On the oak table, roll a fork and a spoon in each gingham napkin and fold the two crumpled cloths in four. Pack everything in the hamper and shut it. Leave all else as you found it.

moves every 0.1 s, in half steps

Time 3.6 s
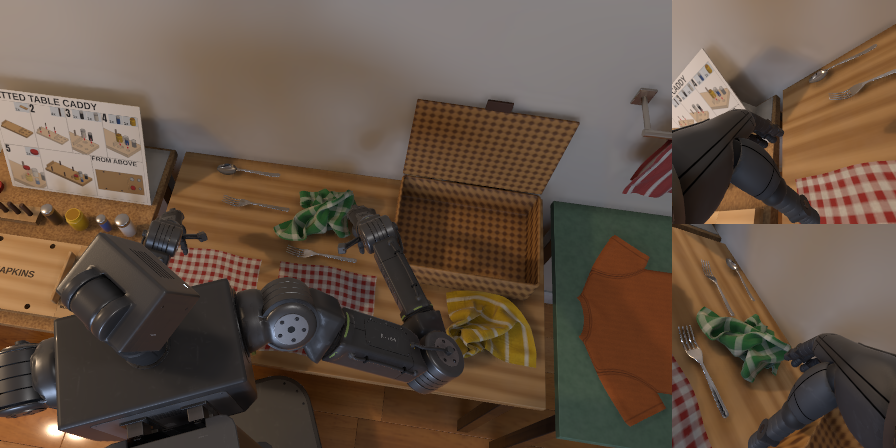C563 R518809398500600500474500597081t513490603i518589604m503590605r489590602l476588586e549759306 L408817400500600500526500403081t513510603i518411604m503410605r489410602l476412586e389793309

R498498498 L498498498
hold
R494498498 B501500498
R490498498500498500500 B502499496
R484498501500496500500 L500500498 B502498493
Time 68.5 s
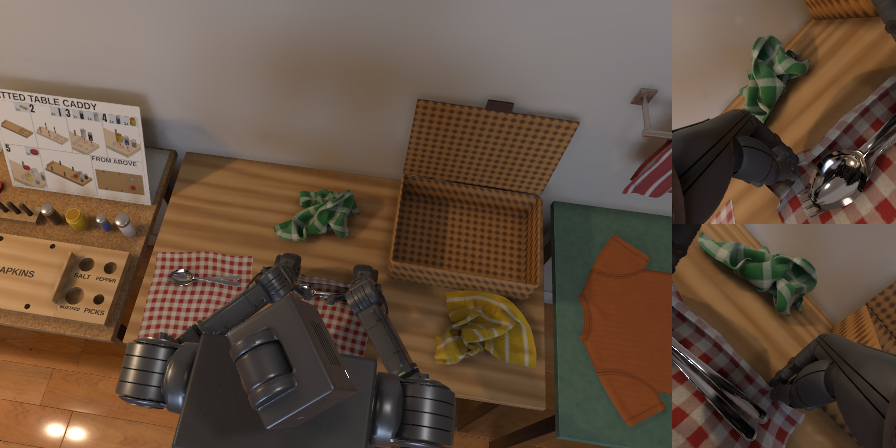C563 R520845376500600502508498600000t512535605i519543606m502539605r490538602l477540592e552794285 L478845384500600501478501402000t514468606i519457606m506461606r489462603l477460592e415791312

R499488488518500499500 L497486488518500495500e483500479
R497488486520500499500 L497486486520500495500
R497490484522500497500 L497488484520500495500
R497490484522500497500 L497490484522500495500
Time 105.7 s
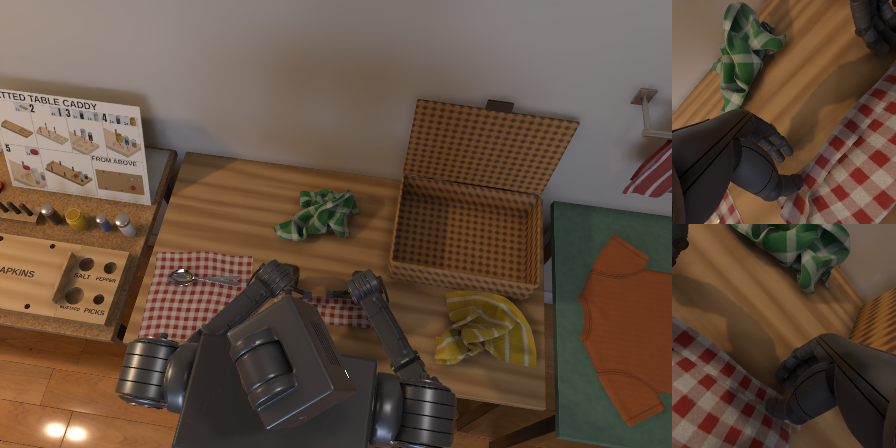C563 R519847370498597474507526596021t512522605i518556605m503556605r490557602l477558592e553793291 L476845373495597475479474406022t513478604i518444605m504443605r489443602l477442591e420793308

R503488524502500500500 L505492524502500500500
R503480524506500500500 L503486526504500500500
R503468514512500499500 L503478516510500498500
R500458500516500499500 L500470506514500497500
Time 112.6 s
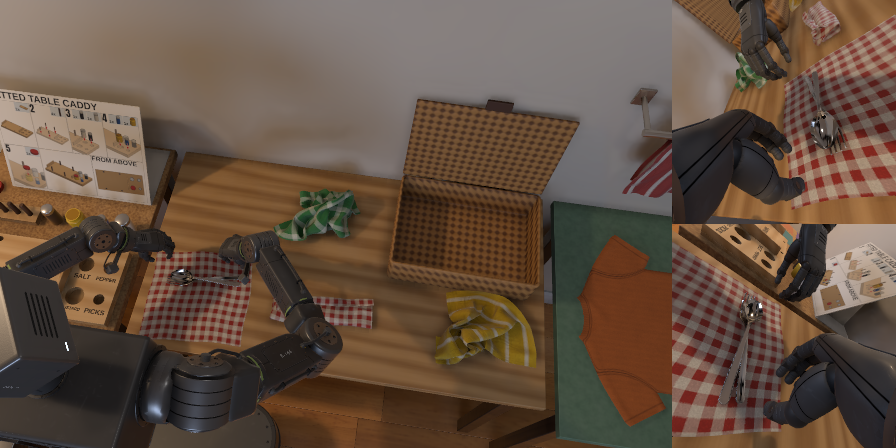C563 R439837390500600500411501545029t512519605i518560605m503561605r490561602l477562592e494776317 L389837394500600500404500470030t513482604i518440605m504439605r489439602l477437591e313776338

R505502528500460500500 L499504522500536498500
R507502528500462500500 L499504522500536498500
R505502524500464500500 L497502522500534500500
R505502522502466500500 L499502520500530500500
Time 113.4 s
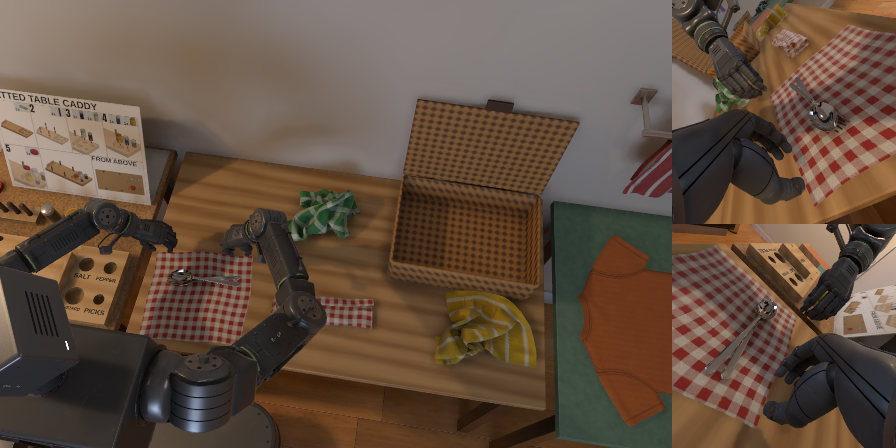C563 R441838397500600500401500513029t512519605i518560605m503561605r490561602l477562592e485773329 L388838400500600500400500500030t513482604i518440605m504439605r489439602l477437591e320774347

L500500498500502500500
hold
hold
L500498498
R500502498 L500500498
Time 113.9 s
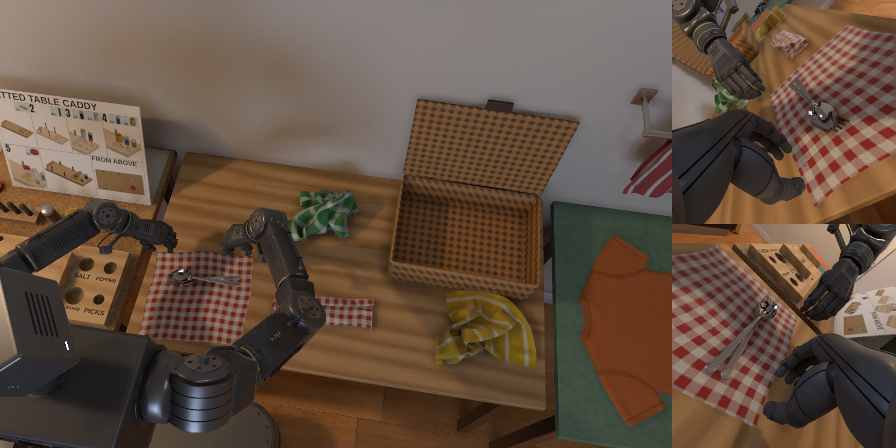C563 R441838397500600500401500513029t512519605i518560605m503561605r490561602l477562592e485772330 L388838400501600500400501501030t513482604i518440605m504439605r489439602l477437591e321774347

R500506498 L500506498
R500514498 L500514498
R500520498 L500522498
R500524498 L500526500
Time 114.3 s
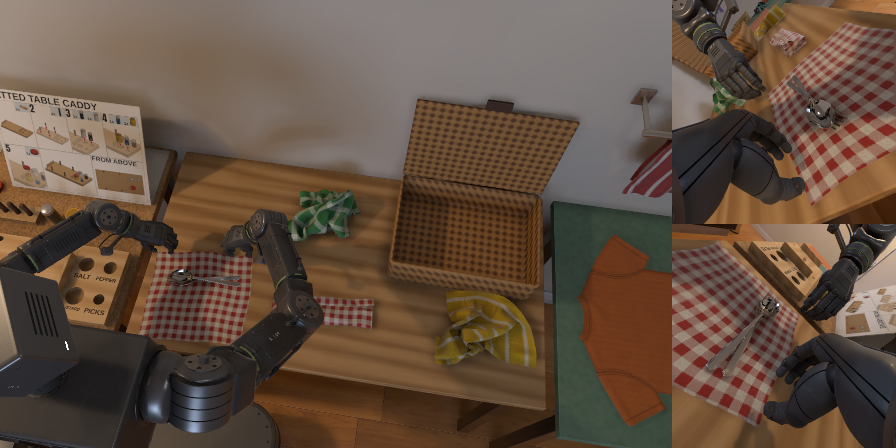C563 R441841397500600500401500513029t512519605i518560605m503561605r490561602l477562592e484773330 L388841400501600500400501501030t513482604i518440605m504439605r489439602l477437591e322774347

R500528498 L500528500
R500528498 L500528500
R500528498 L502528498
R500526498 L502526498
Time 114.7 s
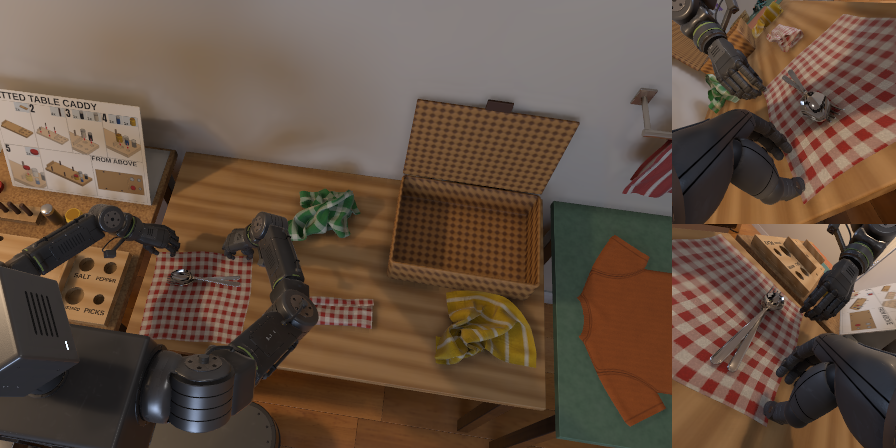C563 R441846397500600500401500513029t512519605i518560605m503561605r490561602l477562592e481774331 L389846400501600500400501501030t513482604i518440605m504439605r489439602l477437591e324776347

R502524496 L500524498
R500522496 L500520498
R500518498 L500518498
R500512498 L502512498
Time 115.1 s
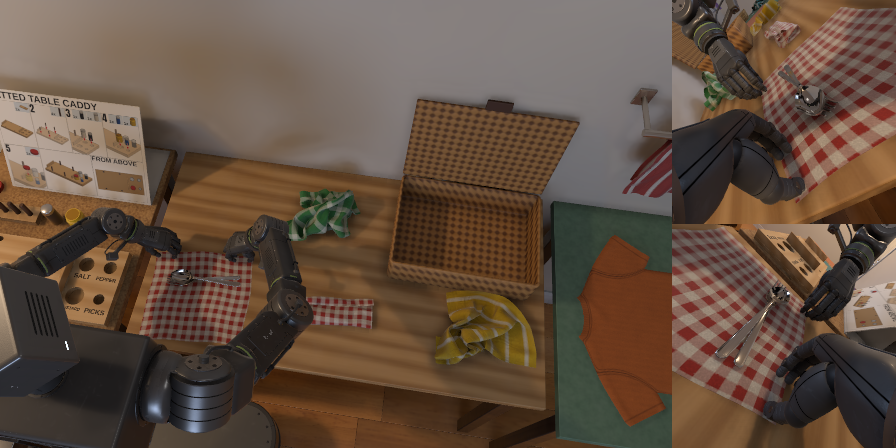C563 R441849397500600500401500513029t512519605i518560605m503561605r490561602l477562592e479775331 L389849400501600500400501501030t513482604i518440605m504439605r489439602l477437591e327777346

hold
R500502498 L500502498
hold
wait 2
R498502498t500506500i500496500m500496500r500495500l500495500 L502502498t500495500i500505500m500505500r500506500l500506500
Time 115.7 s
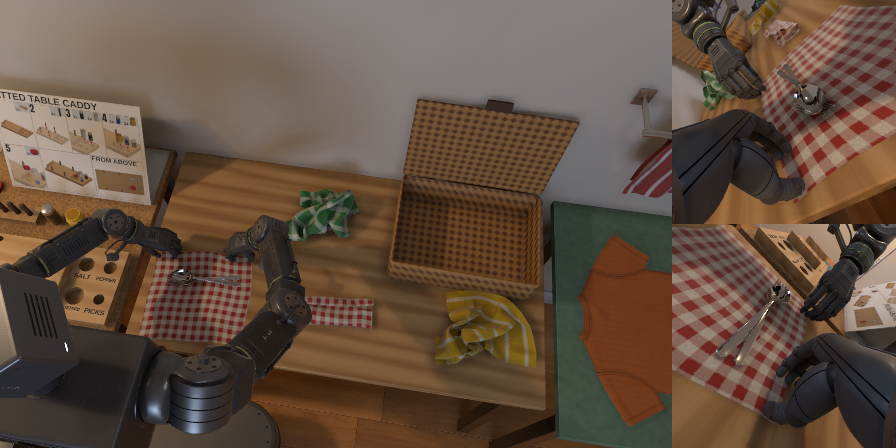C563 R441850397500600500401500513029t512518604i518560605m503561605r490561602l477562592e478775332 L389850400500600500400500501030t513482604i518440605m504439605r489439602l477437591e327777347

L504502498
R496502498i500496500m500496500r500495500 Li500505500r500506500
R496502498t500505500i500495500m500495500r500494500l500495500 L504502500t500495500i500505500m500505500r500506500l500505500
R494502498t500504500i500495500m500495500r500495500l500495500 L506502500i500505500m500505500r500506500l500505500
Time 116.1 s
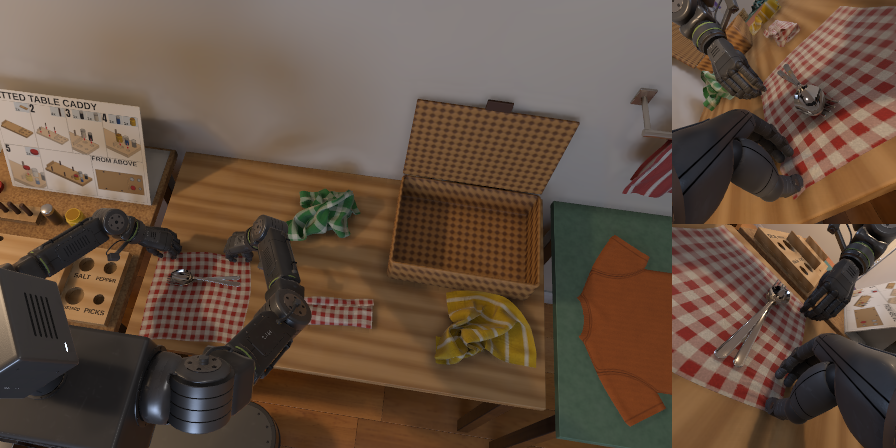C563 R440850397500600500401500513021t512523605i518557605m503556605r490555602l477557592e478775332 L389849400500600500400500501021t513478604i518445605m504444605r489446603l477443591e328777347

R494502498t500504500i500495500r500494500l500495500 L506502498t500496500i500505500m500505500r500506500
R494502498t500505500i500494500m500495500r500494500l500495500 L506502498t500496500i500506500m500506500r500506500l500504500
R496502498t500505500i500494500m500495500r500494500l500495500 L506502498t500495500i500506500m500506500r500506500l500504500
R496502498t500505500i500494500m500495500r500494500l500495500 Lt500495500i500506500m500506500r500506499l500504500
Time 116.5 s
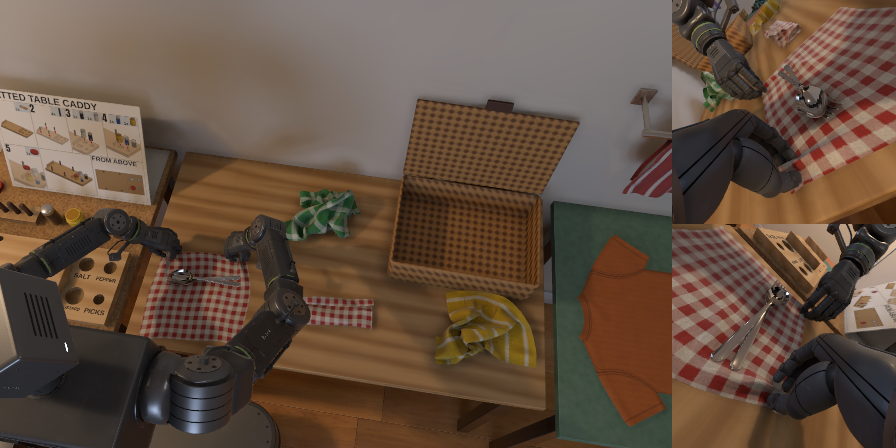C563 R439849398500600500401500513011t512528605i518552606m503551605r490547603l477550592e477775332 L390849400501600500400501501011t513474605i518451606m504449606r489454603l477449591e328777347

R496502498t500506500i500493500m500495500r500494500l500495500 L504502498t500495500i500506500m500506500r500507499l500504500
R496502498t500506500i500492499m500495500r500494500l500495500 L504502498t500495500i500506499m500506499r500506500l500504500
Rt500506500i500491499m500495500r500494499l500495500 L504502498t500495500i500507498m500506499l500504500
R498504498t500506500i500491498m500495500l500494500 Lt500495500i500506498m500506499l500505500
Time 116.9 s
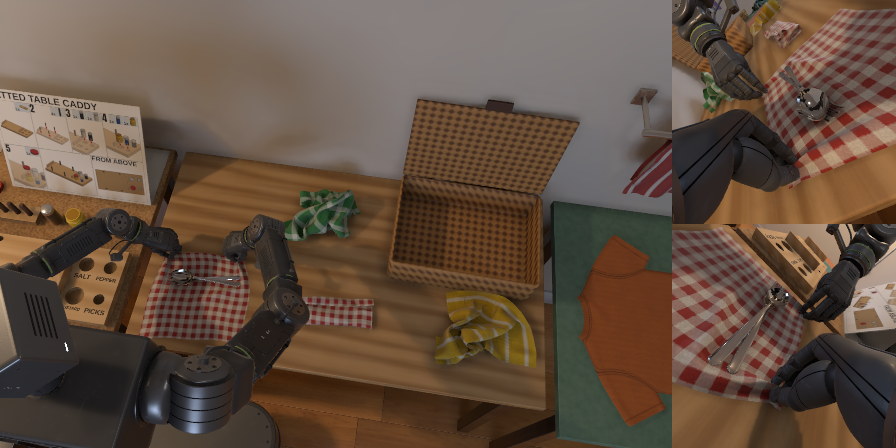C563 R438849398500600500401500513000t512534605i518547606m503545605r490540603l477544592e477775332 L391849400501600500400501501001t512469605i518458605m504454606r489461603l477454591e329777347

Rt500507499i500492498m500494500 Lt500493500m500506500l500505500
Rt500505499m500494499 Lt500496500m500506500l500505500
Rt501513496i499492497 Lt501494499i499501500m500502499
Rt503525491i498487494m501493496 L498504500t502482494i498507497m500505497
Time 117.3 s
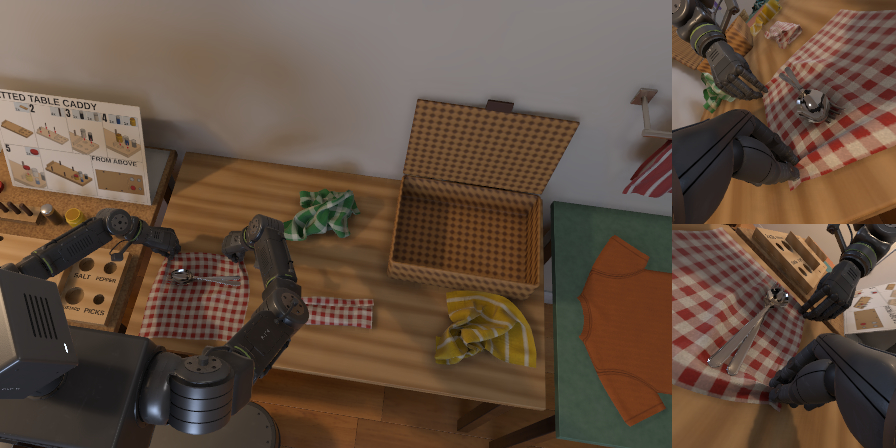C563 R438849398500600500401500513000t512533606i519543606m502542606r490538602l477540592e476775332 L392849400501600500400501501000t512469606i518458605m503457607r489461603l476460592e329777347

Rt504535483i497482491m502490494 Lt504472487i498513494m501508495
Rt505536482i495481491m502489494 Lt505466482i498518491m501511494
Ri494485492
Ri496483492
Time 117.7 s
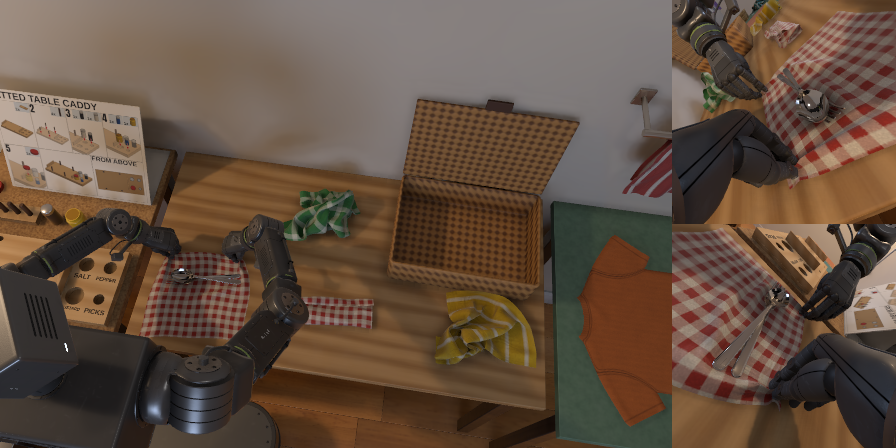C563 R438849398500600500401500513000t510537605i519541605m501542606r490538602l477540592e476775332 L392849400501600500400501501000t512467605i518457606m504457606r489461603l477460592e329777347

R502500496i497483491 L498500498
R502496496 L498496496
R502490494 L498490496
R500484494i497482491m503489495 L498484494
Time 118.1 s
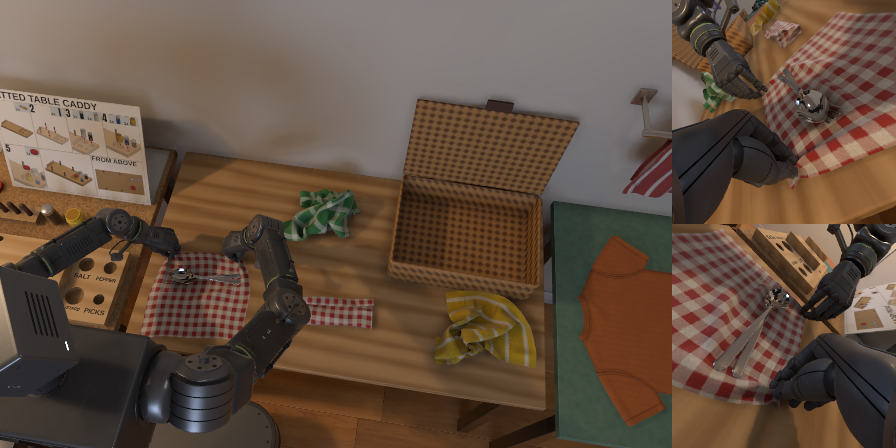C563 R438849398500600500401500513000t510537605i518541605m501543606r490538602l477540592e477775332 L391849400501600500400501501000t512466605i518457606m504457606r489461603l477460592e328777347

R500480492 L498480492
R498478490502500500500 L497478488502500500500
R499478488506500500500m501488493 L497480488506500500500
R499480486512500499500e533500481 L499480486510500500500
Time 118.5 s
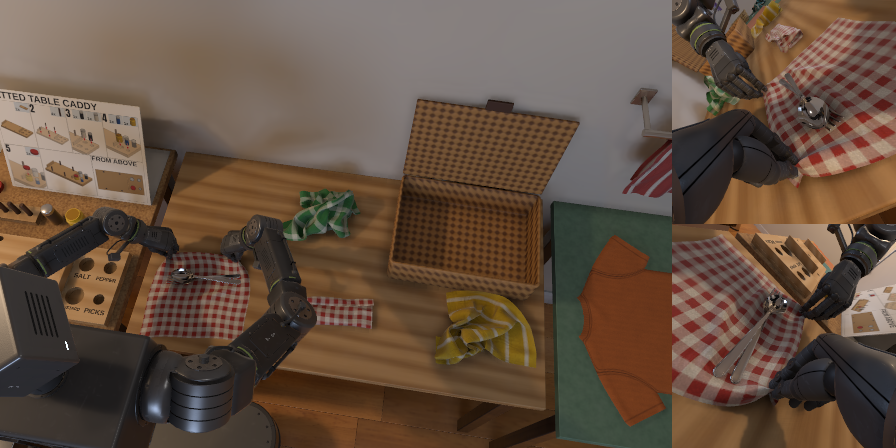C563 R438846396501600502401500513000t511538605i519541605m504544607r490538602l477540592e480775330 L391846399501600502400501501000t512466605i518457606m504457606r489461603l477460592e325776346

R499482484514500497500 L499482484514500497500
R499484480516500497500 L497482482516500497500e465496486
R497484480516500497500 L499484482518500497500
R497484482516500499500 L497486484516500497500
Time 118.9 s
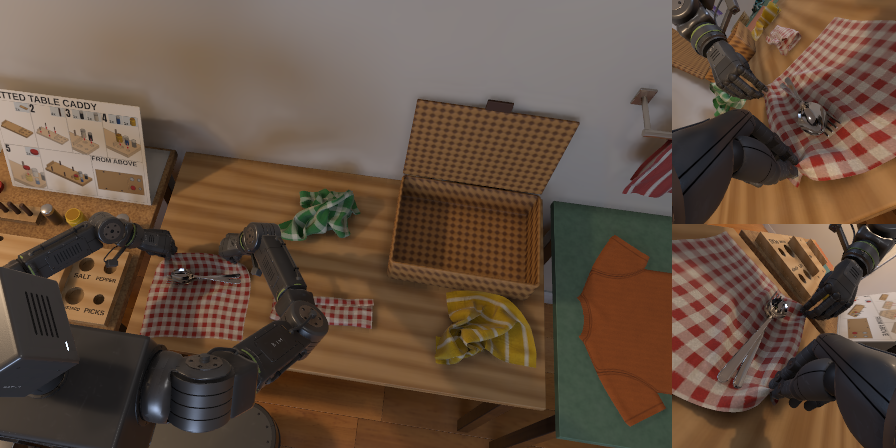C563 R438843394502599510401501513000t511538605i519541605m504544607r490538602l477540592e486775325 L391843397502599511400502501000t512466605i518457606m504457606r489461603l477460592e320776343

R497486484514500499500 L497488486514500497500
R499490488512500499500 L499488488512500497500
R498492490
hold
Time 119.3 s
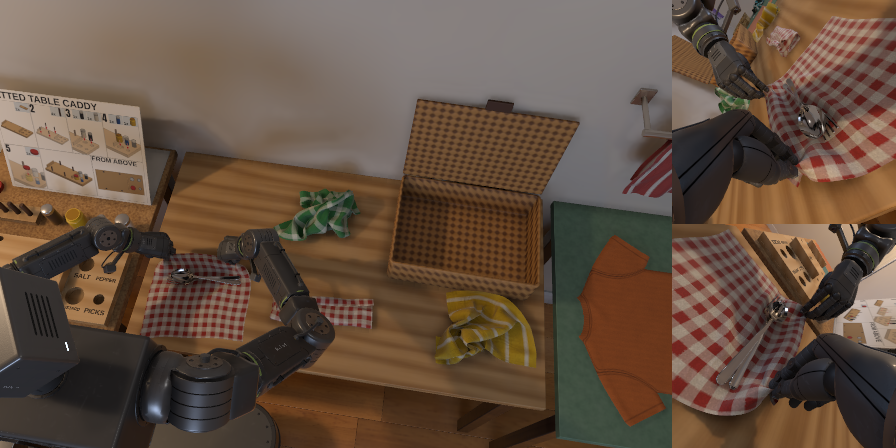C563 R437842393503599516401500513000t511538605i519541605m504544607r490538602l477540592e490776322 L391841395503599517400503501000t512466605i518457606m504457606r489461603l477460592e316776341

R500496496502500500500 L500498496502500500500
R500498498
hold
hold
R500500494504500500500 L500498494504500500500
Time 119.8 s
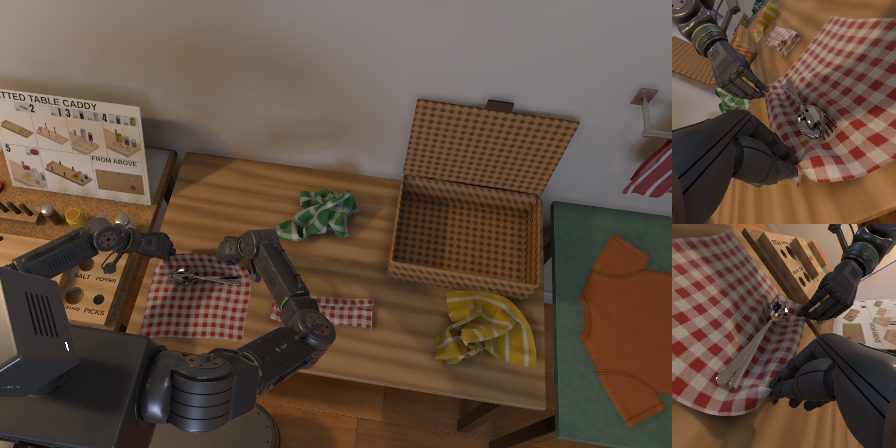C563 R437841393503599517401500513000t511538605i519541605m504544607r490538602l477540592e490776321 L391841395503598517400503501000t512466605i518457606m504457606r489461603l477460592e316776341

R499500488508500500500 L500498490506500500500
R499500480512500497500 L497498484510500500500
R497500474514500497500 L497496480514500497500
R497500472516500497500 L497498478516500497500
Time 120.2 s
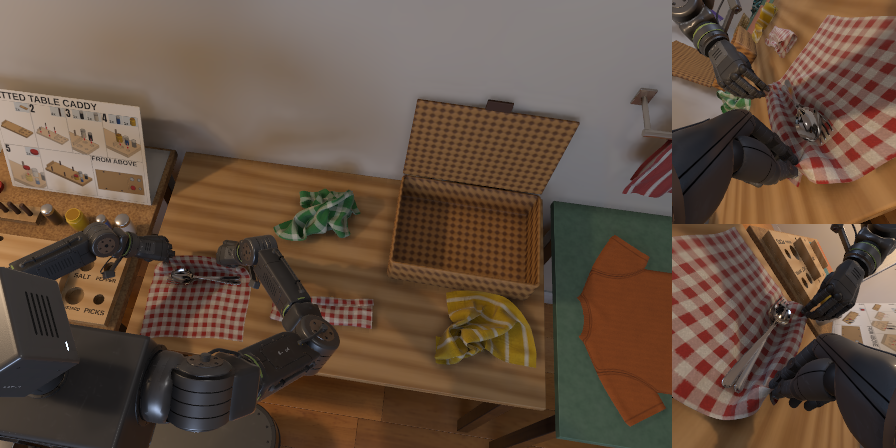C563 R437842390504597523401501513000t511538605i519541605m504544607r490538602l477540592e492776318 L391841393503597523400503501000t512466605i518457606m504457606r489461603l477460592e314776339

R497500472516500497500 L499496476518500497500
R497502472518500497500 L497498476518500497500
R497504472518500497500 L497500476518500497500
R497506472518500497500 L497502476516500497500
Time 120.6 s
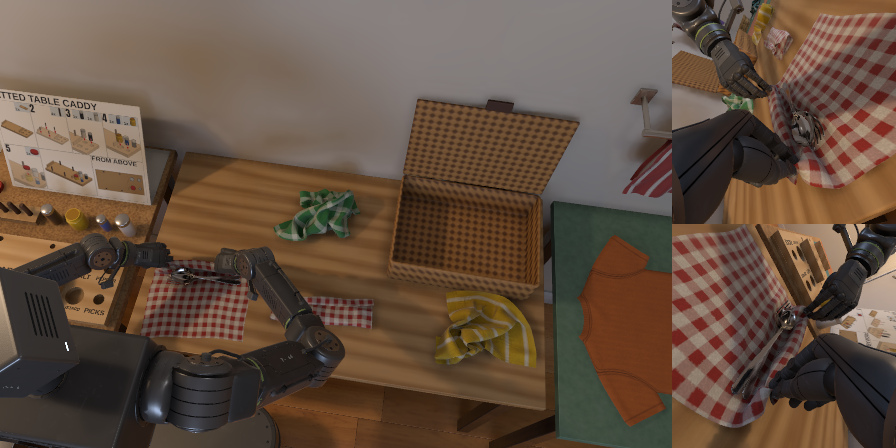C563 R437842386505595532401501513000t511538605i519541605m504544607r490538602l477540592e495777313 L390841390505595532400505501000t511464605i518458606m504456607r489461603l477460592e311777334

R497508472516500497500 L499502478516500497500
R497508472516500499500 L497504478516500497500
R497510474516498499500 L499504478516500497500
R499510474516498497500 L499506478516500497500
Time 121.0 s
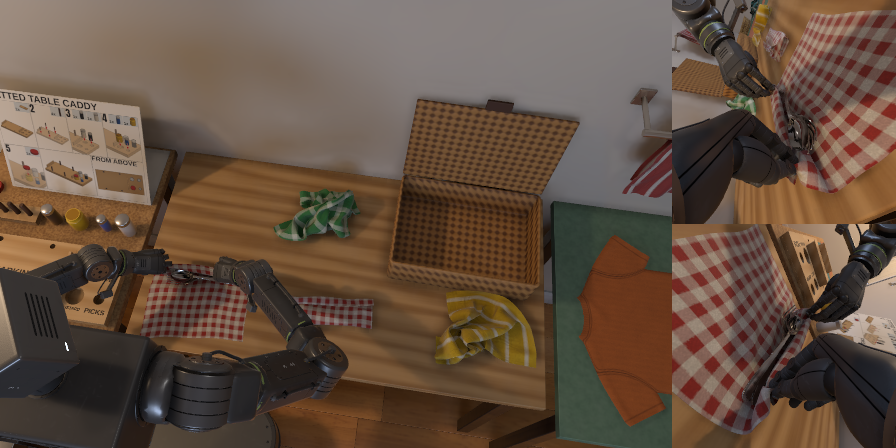C563 R436843383506591540401501513000t511538605i519542605m504544607r490538602l477540592e497778307 L390842387506591540400506502000t511464605i518457606m504456607r489461603l477460592e309778330

R497512474514500497500 L499506478514500497500
R497512476514500497500 L497506480514500497500
R497510478512500499500 L497506480512500499500
R499510482512500499500 L497506482510500500500
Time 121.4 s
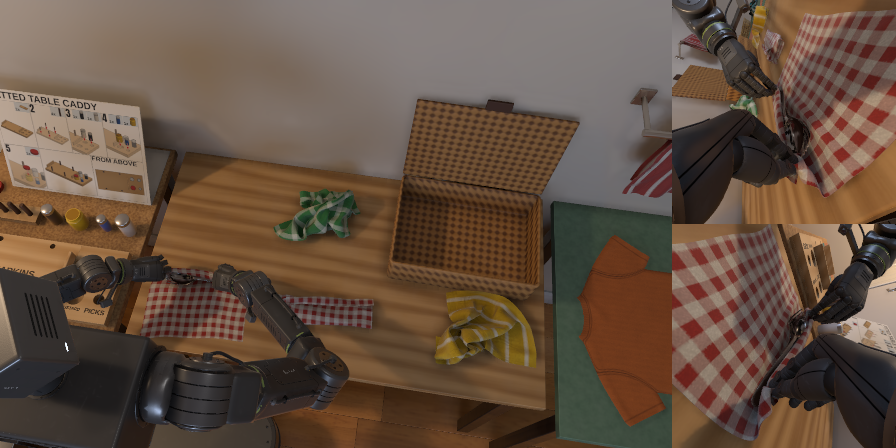C563 R436845379507588547401501513000t511538605i519542605m504544607r490538602l477540592e497780302 L390843384507588547400507502000t511464604i518457606m504456607r489461603l477460592e308779325

R499506486 L499504486510500500500
R500504490506500500500
hold
hold
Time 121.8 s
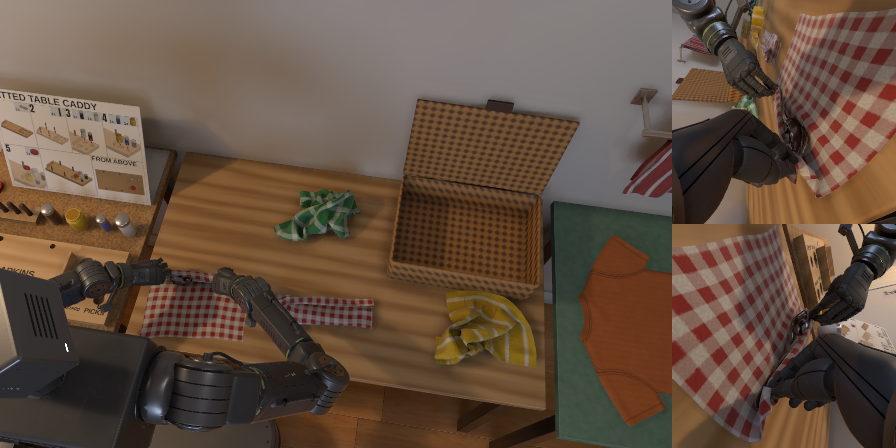C563 R436846378507587550401501513000t511538605i519542605m504544607r490538602l477540592e497780300 L390843383507587550400507503000t511464604i518457606m504456607r489461603l477460592e307780323

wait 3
R500500496 L500500496
hold
R500502494 L498502494
R500502494 L498504494
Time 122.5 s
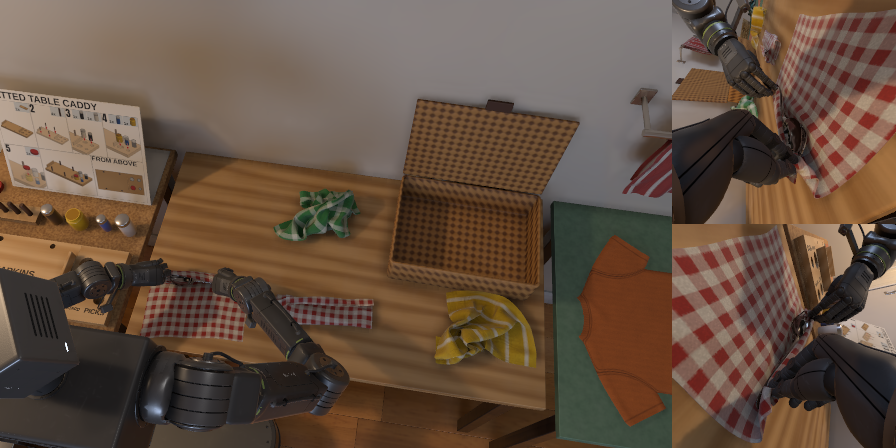C563 R436846378507587550401501513000t511538605i519542605m504544607r490538602l477540592e497780300 L390843383507587550400507503000t511464604i518457606m504456607r489461603l477460592e307780322

R500504494 L498504492
R498502494 L498504492
R498502494 L498504492
R498502494
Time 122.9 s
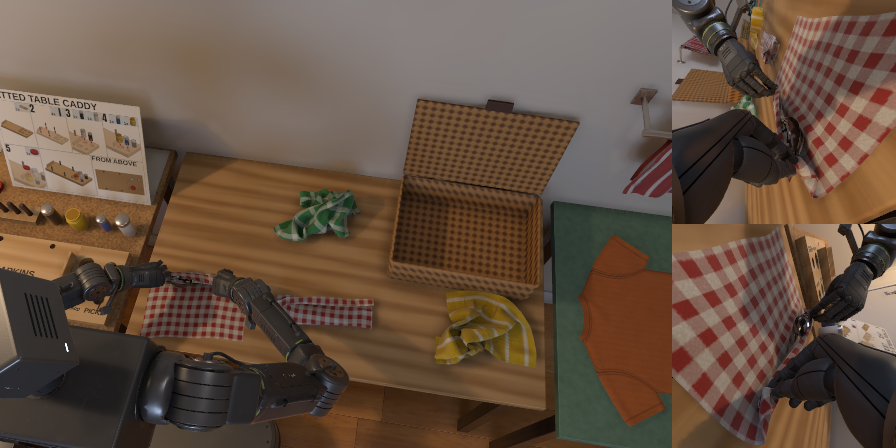C563 R435847377507587549401501513000t511538605i519542605m504544607r490538602l477540592e497781299 L389844382507586550400507503000t511464604i518457606m504456607r489461603l477460592e307780322

R500502494 L498502494
L498502494
hold
hold
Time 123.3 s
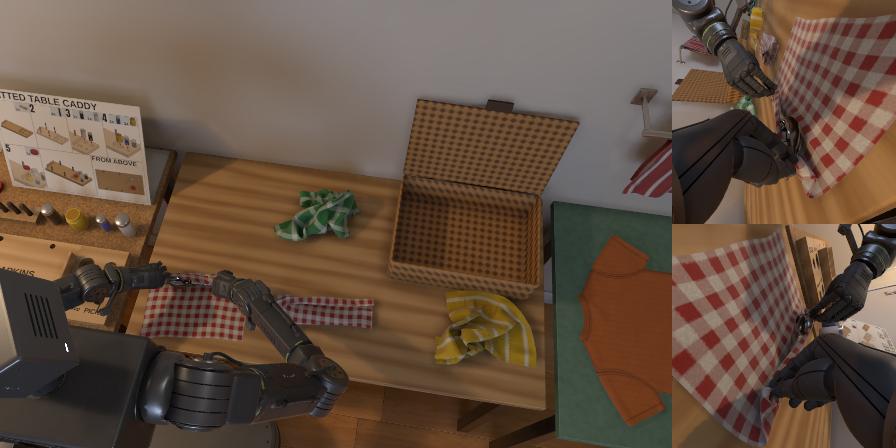C563 R435847377507587549401501513000t511538605i519542605m504544607r490538602l477540592e497781299 L389845381507586550400507503000t511464604i518457606m504456607r489461603l477460592e307780321

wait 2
R502500498i496482491 Lt505471484i498518491
R504498496t504521490i498491496m500493495r499504501l499504500 L498498496t504480490i499511495m500506496r500496500l499496501
Rt502500498i499502499m499504497r500509501l497513501 L496498496t502499497i500497499m500495498r500491500l499488501
R504498496t502487500i499513500m500511498r500517500l499516500 L494498496t502512500i499488501m500487500r500484500l500483500
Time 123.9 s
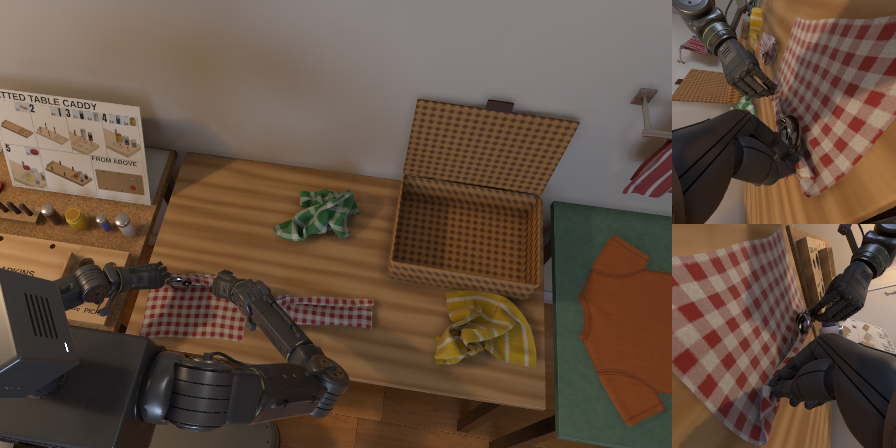C563 R436847376507587550401501513000t511539604i519543606m503546606r489542602l476544592e497780299 L389844381507587550400507503000t511463604i520457606m503455606r489458602l476456592e307780321

R504498496t502482500i499514500m500511499r500514500l500512500 L494498496t501516501i498488500m500489499r500488500
R504498496t503481500i498514499m501509500 Lt502516502i498487500m500491500r501493499
R504498496t500491500i499506500m500504500r500505500l501504499 L496498496t500507500i499493499m500497499r501495500l501496500
R504496496t500498500i500501500m500501500r500502500 L496498496t500502500i500495499
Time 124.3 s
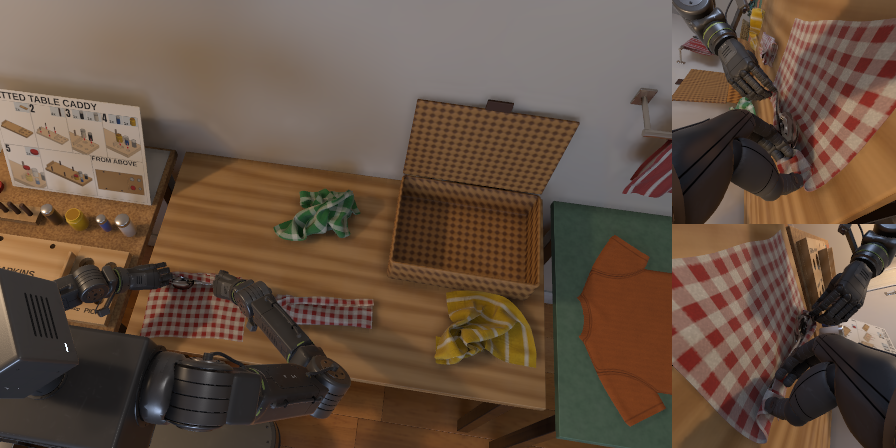C563 R436847376507587550401501513024t513521604i517558605m504557605r489555602l476556592e498780298 L388844381507587550400507503023t513478605i517444605m503443605r490446602l476443592e306780321

Rm500499500 L496498496t500499500i500497500m500501500r500497500
R502498496l500501500 Li501500500
hold
Li500502500
hold
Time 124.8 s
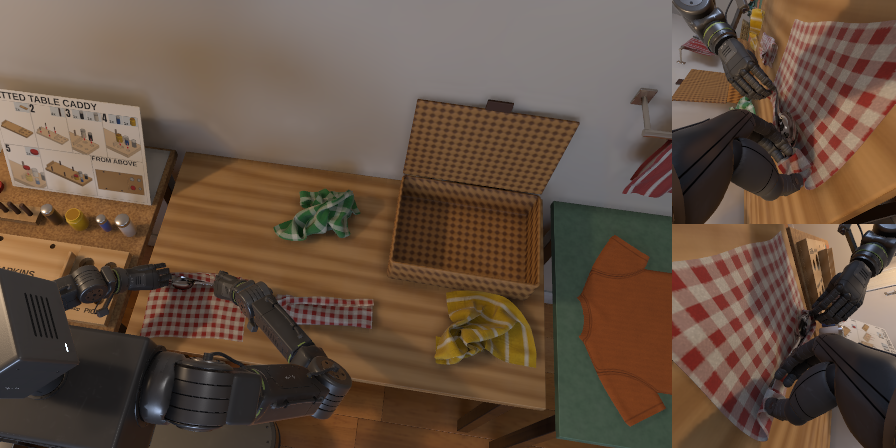C563 R437847376507587550401501513021t513522604i518556605m504556605r489557602l477558592e498780298 L387844381507587550400507503022t513478605i518443605m503444605r490443602l477442592e306780321

hold
R500490496t500496500i500504500m500504500r500505500l500504500 L498492496t500504500i500496500m500496500r500496500l500496500
R500482492 L498482492
R501474486m500504500r500504500 L495474488498500500500t500504500m500496500
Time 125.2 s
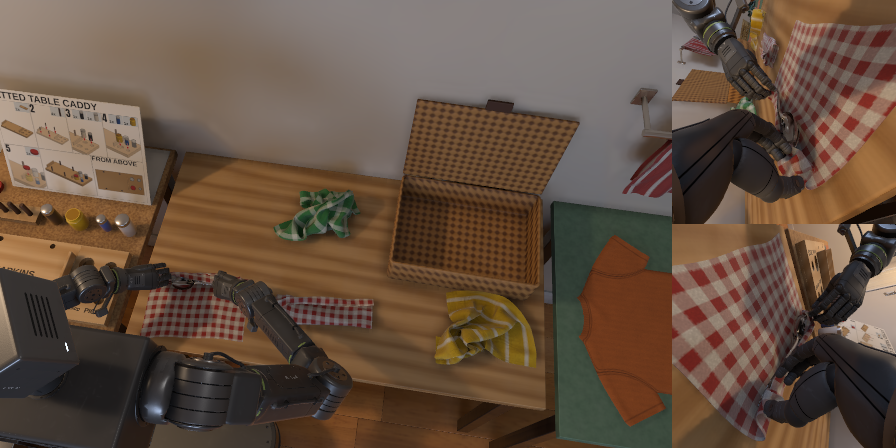C563 R437845375507587549401501513028t513519604i518560605m504559605r489561602l477562592e499780298 L387843380507587550400507503028t513481605i517440605m503441605r490440602l477438592e305779320

R501470480496500500500 L495468482496500500500
R499472478490502500500 L495472480490500500500
R499476476482502503500 L495480478484502503500
R499482476478502503500 L497486478478502503500
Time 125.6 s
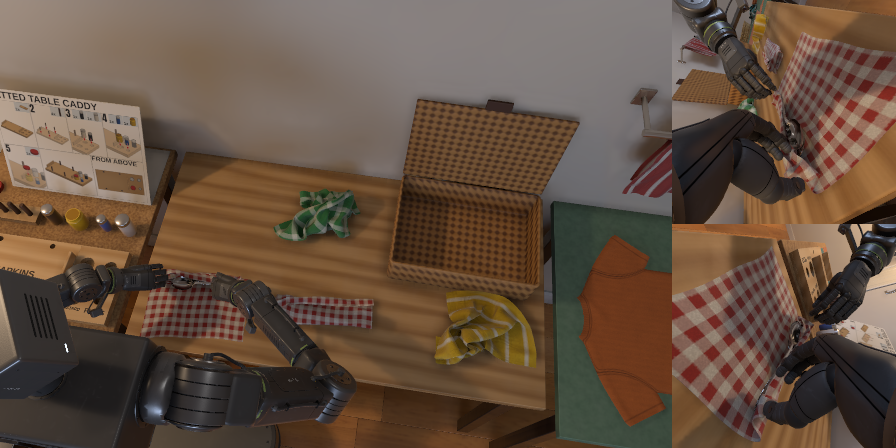C563 R437841371507589544401501514029t513518604i518560605m504561605r489561602l477562592e501778296 L386839377507589544400506502030t513482605i518439605m503439605r490439602l477438592e303778320

R501486474476502505500 L497490478476504505500
R499488474476502503500 L499490478474502505500
R499488472474502505500 L497492476474502505500
R499488472474502503500 L497492476474502503500
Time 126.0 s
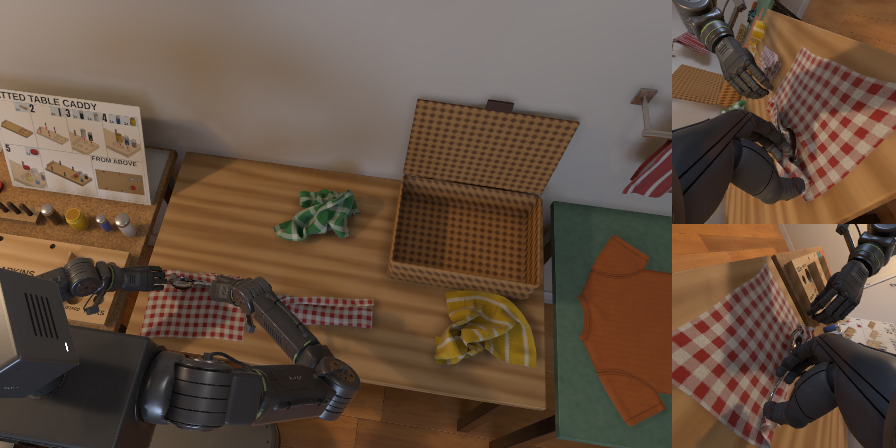C563 R437840367505595532401500515029t513518604i518560605m504561605r489561602l477562592e502777297 L386838373505595532400504503030t513482605i518439605m503439605r490439602l477438592e302776323

R499488472474502505500 L497492476474504503500
R499488472474502505500 L499492476474504503500
R499488474474502505500 L499492476474502503500
R499488474474504503500 L499494476474502505500
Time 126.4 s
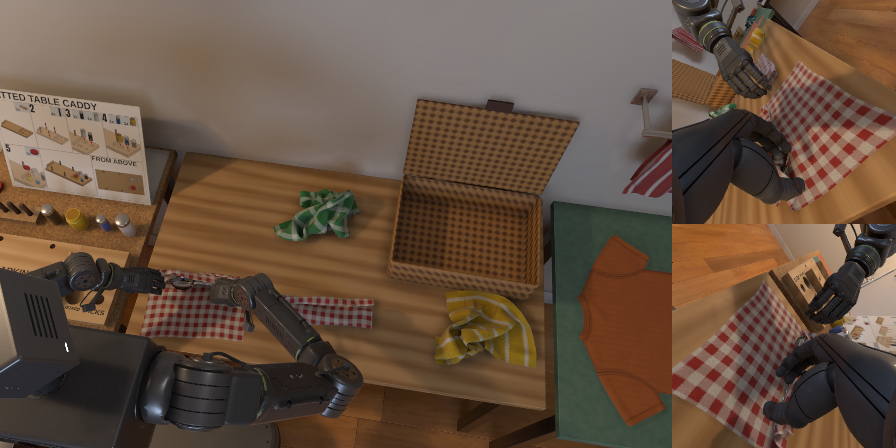C563 R437838363503598518401500516029t513518604i518560605m504561605r489561602l477562592e504775298 L386837369503598518400503504030t513482605i518439605m503439605r490439602l477438592e301774326

R499488474476504503500 L497492478476502505500
R499490474476502503500 L497494478476502505500
R499490476478502503500 L497494480478502503500
R499492480482502503500 L497494482482502503500
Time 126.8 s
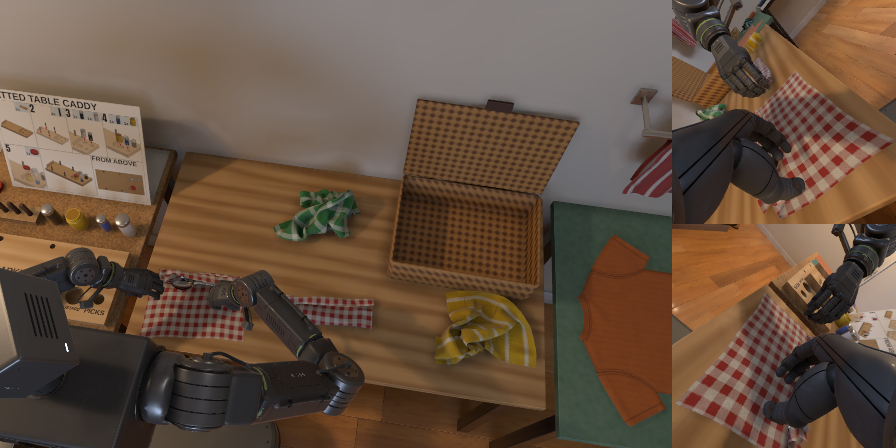C563 R436836358501600505402500517029t513518604i518560605m504561605r489561602l477562592e504775299 L385836366501600505400501505030t513482605i518439605m503439605r490439602l477438592e302774328

R501494484486502503500 L499496486486502503500
hold
hold
R500498496 L500498496498500500500
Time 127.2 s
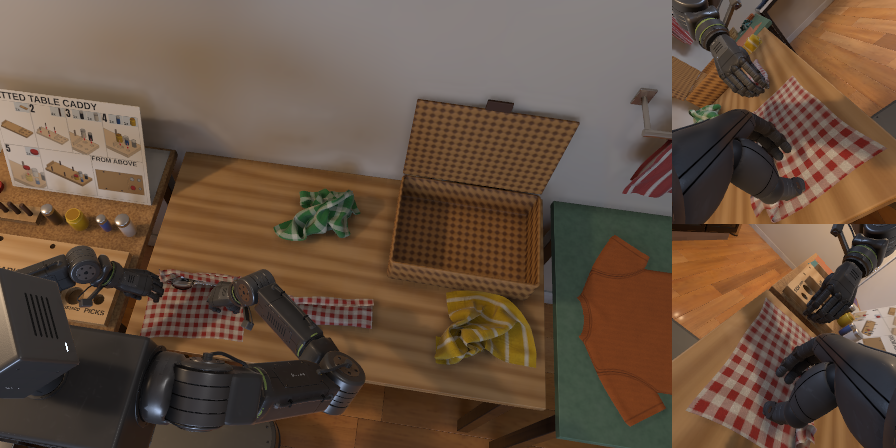C563 R436836357500600500402500518029t513518604i518560605m504561605r489561602l477562592e505774299 L385836364500600500400500506030t513482605i518439605m503439605r490439602l477438592e302773329

hold
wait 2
R500502492 L500502492500498500500
R501506486500498500500 L501504484500496500500
R505508478 L503508472500494500500
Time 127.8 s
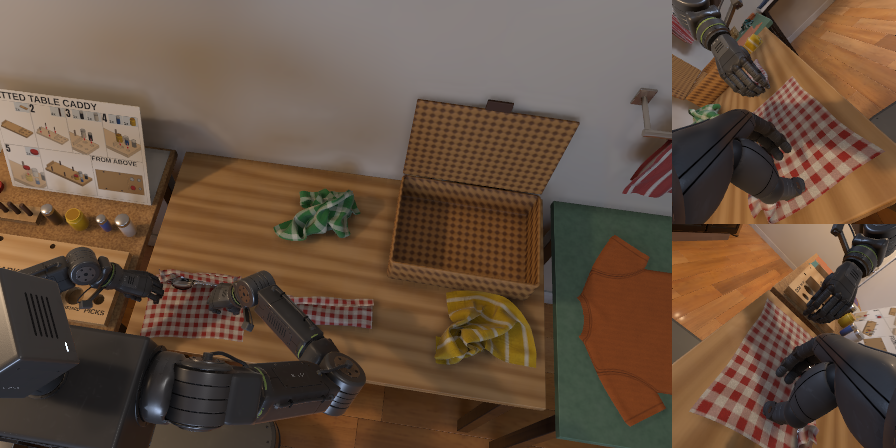C563 R437837356500600500402500518029t513518604i518560605m504561605r489561602l477562592e505774299 L385836363500600500400500504030t513482605i518439605m503439605r490439602l477438592e302773328

R505510472 L502510464500492500500
R507512470498498500500 L502512460500492500500
R507514468 L502512458500490500500
R509514468498498500500 L502514458500490500500
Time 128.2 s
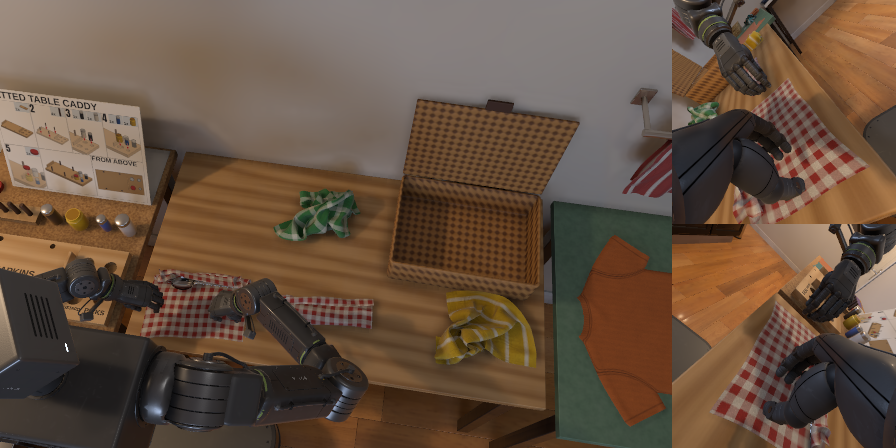C563 R438839351500600500401500517029t513518604i518560605m504561605r489561602l477562592e506774296 L386838357500600500400500500030t513482605i518439605m503439605r490439602l477438592e301774325

R507514468500498500500 L502514458500490500500
R507514470500496502500 L502514458500492500500
R507516470 L502512458500492500500
R507518472 L502514458500490500500
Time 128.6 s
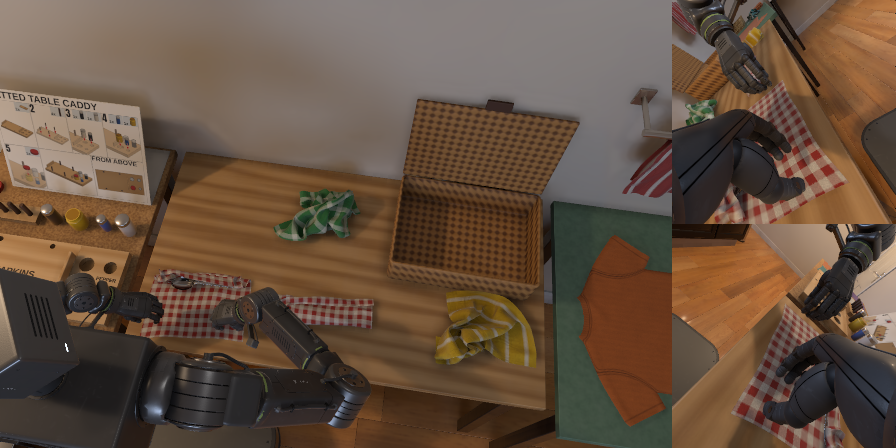C563 R439841346500600499401500515029t513518604i518560605m504561605r489561602l477562592e507773293 L386841351500600500400500495030t513482605i518439605m503439605r490439602l477438592e300775320

R505522476500498500500 L504518462500490500500
R503528482 L503524468
R501530488 L501532476500496500500
R500530494 L499534486
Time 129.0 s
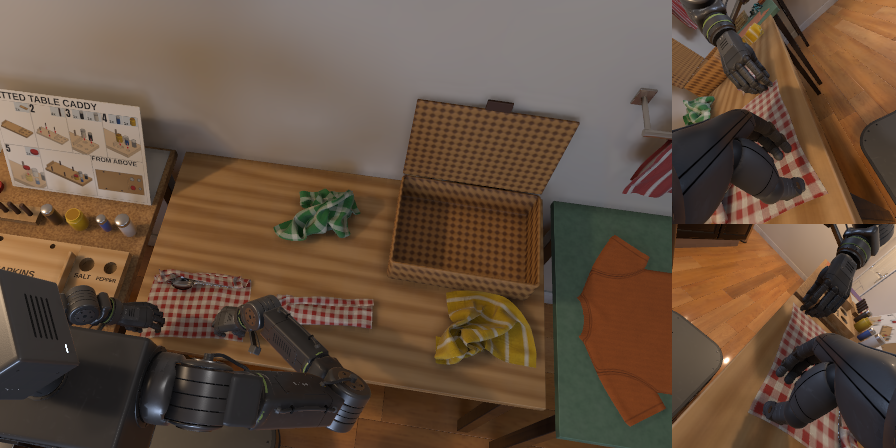C563 R439845344499600499401500514029t513518604i518560605m504561605r489561602l477562592e507773291 L386845346500600500400500491030t513482605i518439605m503439605r490439602l477438592e300777315

R500528496 L500534492
R500524498 L500530496
R500520498 L500524498
hold
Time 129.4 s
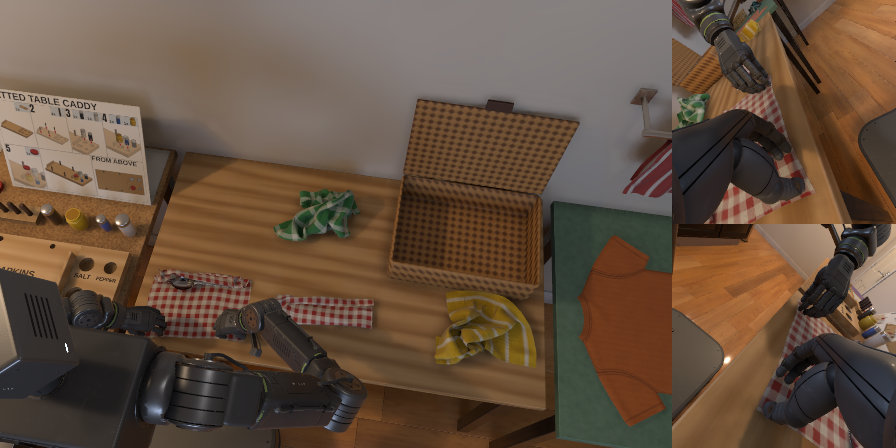C563 R439849344500600499401500514029t513518604i518560605m504561605r489561602l477562592e506775291 L386849345500600500400500491030t513482605i518439605m503439605r490439602l477438592e301778315

hold
R500502498
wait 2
R498502498t500505500i500495500m500495500r500495500l500495500 L502502500t500494500i500504500m500505500r500505500l500504500
R496502498 L504502500
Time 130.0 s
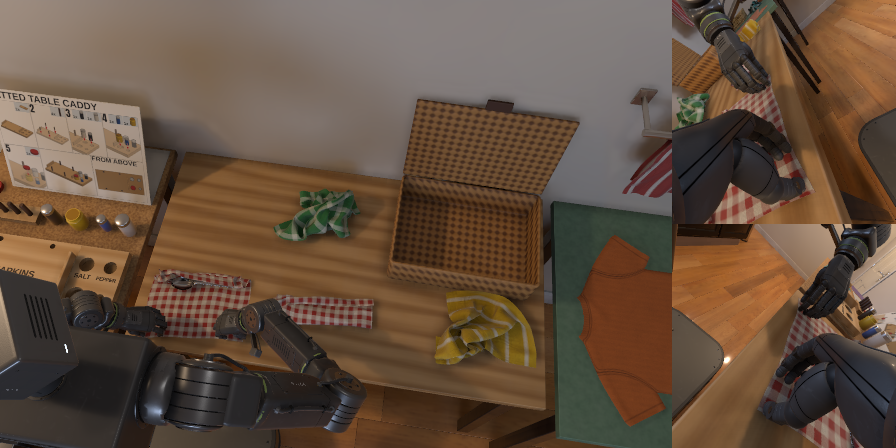C563 R439850344500600499401500514029t513518604i518560605m504560605r489560602l477562592e505775292 L386850345500600500400500491029t513482605i518440605m503440605r490440602l477438592e302778315

Rr500494500l500495500 Lm500505500l500504500
R496502500t500504500i500495500m500495500r500494500l500495500 L504502500t500494500i500504500m500505500r500505500l500505500
R496502500t500504500i500495500m500495500r500494500l500495500 L506502500m500505500l500505500
R496502500t500504500i500495500m500495500r500494500l500495500 Lt500495500i500504500m500505500r500505500l500506500
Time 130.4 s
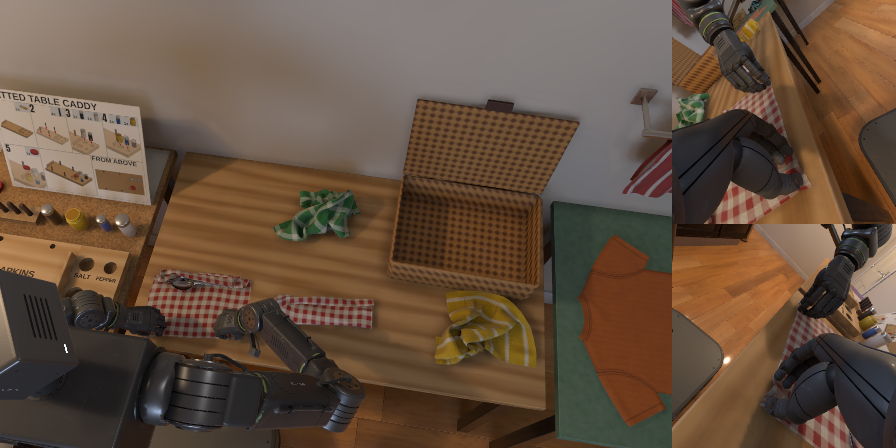C563 R438849344499600499401500514018t513523604i518555606m504553605r489553602l477555592e505775292 L387850345500600500400500491018t513476605i517445605m503446605r490447602l477445592e302779315

R496502500t500504500i500494500m500495500r500494500l500495500 L506502500t500494500i500504501m500505500r500505500l500506500
R496502500t500504500i500494500m500495500r500494500l500495500 L506502500t500494499i500504500m500505500r500505500l500506500
R494502498t500504500i500494500m500495500r500494500l500495500 L508502500t500493499i500505500m500505500r500505500l500506500
Rt500505500i500493499m500495500r500494500l500495500 Lt500494500i500506500m500505500r500505500l500506500
